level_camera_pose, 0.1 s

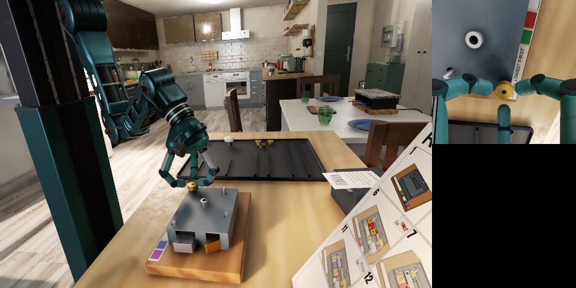R -76 277 523, 0 100 0, -84 0 54, 34, tips 0 -25 136, 21 12 137, -22 13 137. Base. Camera 1154, -2 33 95, 100 7 0
R481569381500600500416500554034t500500500i500500500m500500500 B500500500

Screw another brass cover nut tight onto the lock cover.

R481562381499600500416500554034
